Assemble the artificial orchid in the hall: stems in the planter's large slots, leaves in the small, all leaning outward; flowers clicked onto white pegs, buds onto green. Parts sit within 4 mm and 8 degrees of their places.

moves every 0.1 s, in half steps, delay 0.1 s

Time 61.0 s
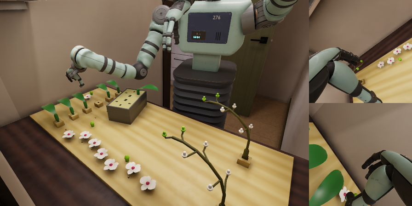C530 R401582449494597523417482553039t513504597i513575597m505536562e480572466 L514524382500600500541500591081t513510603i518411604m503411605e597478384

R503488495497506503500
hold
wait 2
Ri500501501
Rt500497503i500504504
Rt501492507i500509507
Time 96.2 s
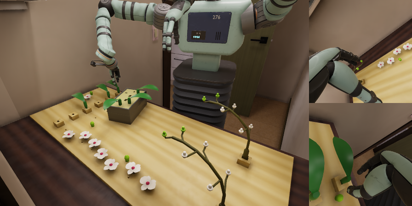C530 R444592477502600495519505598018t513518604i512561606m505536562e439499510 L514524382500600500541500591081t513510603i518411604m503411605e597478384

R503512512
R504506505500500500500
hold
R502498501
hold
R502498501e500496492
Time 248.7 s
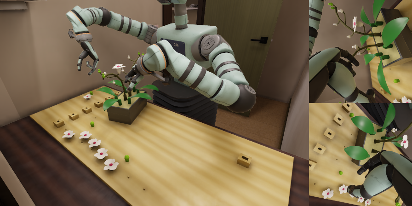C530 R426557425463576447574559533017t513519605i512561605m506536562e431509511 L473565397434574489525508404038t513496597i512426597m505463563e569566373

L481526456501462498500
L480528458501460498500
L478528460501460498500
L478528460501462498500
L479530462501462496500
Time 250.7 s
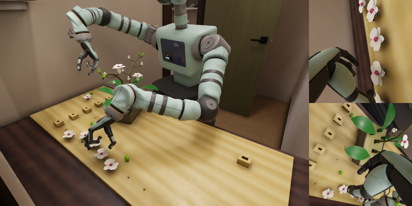C530 R426557425463576447574559532017t513519605i512561605m506536562e431509511 L453604357503584446600501507038t513496597i512426597m505463563e546582384

hold
hold
hold
L504504501500498500500
L504514501500496500500
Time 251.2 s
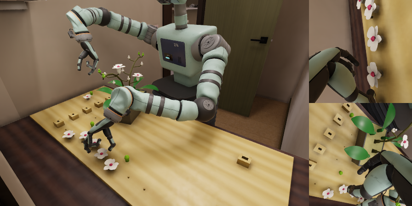C530 R426557425463576447574559532017t513519605i512561605m506536562e431509511 L452606357506584446599500511038t513496597i512426597m505463563e545582385

L502522501500496500500
L502524501
L502520501
L501514504t500498497i500502497
L501508502t500496494i500505494
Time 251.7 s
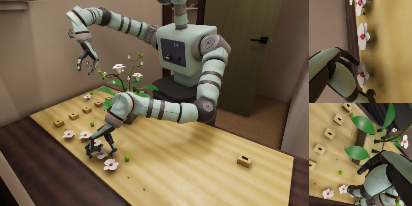C530 R426557425463576447574559532017t513519605i512561605m506536562e431509511 L453612357507584446599500513038t513496597i512426597m505463563e545585386

L502504501t501493494i501507494
L502502501t501492497i501506498
L501502502t500498500i501503499m500500499
Lt500499500i500502500m499500500
Lt500499499i500501499m499500500
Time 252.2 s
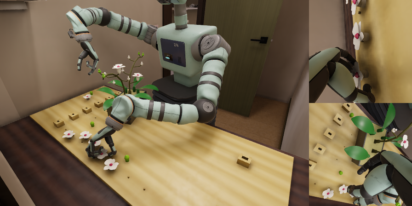C530 R426557425463576447574559532017t513519605i512561605m506536562e431509511 L453615357507584446599500513027t513488591i513433592m505463562e546586387

Lt500496499i500503499m500500499
Lt500498500i500502500m501500500
Lt500496500i500505500
Li501505500m500500501
Li501505500
Li501505500
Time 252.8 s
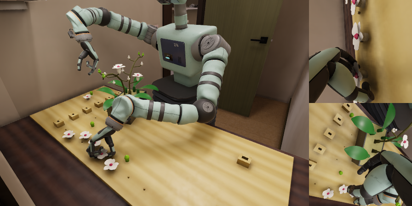C530 R426557425463576447574559532017t513519605i512561605m506536562e431509511 L453615357507584446599500513019t513483591i514439591m505463562e546586387

Lt500498500i500505500
Lt501497500i500505500
Lt501496500i500505500
Lt501496500i501505500
Lt501496500i501505500
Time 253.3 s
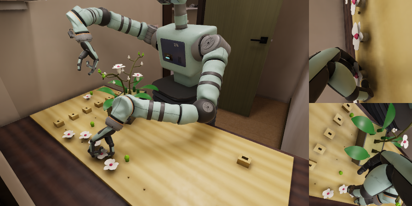C530 R426557425463576447574559532017t513519605i512561605m506536562e431509511 L453615357507584446599500513012t514480591i515446591m505463563e546586387

Lt500496500i500505500
Lt500496500i500505500
Lt500496500i499500500
Lt500499500i500501500
Lt500499499i500503499m500500499
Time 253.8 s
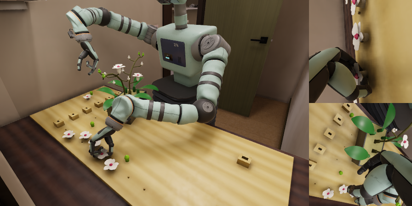C530 R426557425463576447574559532017t513519605i512561605m506536562e431509511 L453615357507584446599500513005t514475591i515450592m505463563e546586387

Lt500498498i501505497m500500497
L502492501
L503484503t501496499i501506498m500500497
L503474503i501505499m500500497
L502468501
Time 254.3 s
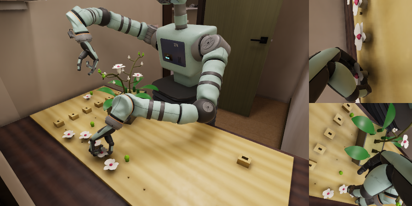C530 R426557425463576447574559532017t513519605i512561605m506536562e431509511 L453613357507584446599500513004t515474590i515452591m505463559e546585387

L501466502m500500497
L501470502
L501480502
Lt500496498m500500498
hold
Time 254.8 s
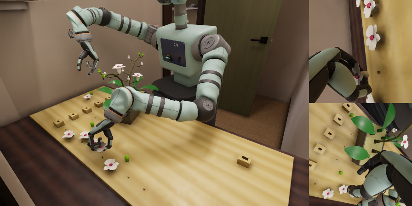C530 R426557425463576447574559532017t513519605i512561605m506536562e431509511 L453607357507584446599500513004t515475591i516453592m505463556e545583386

hold
L503480503
L506462507
L510440512
L512420519
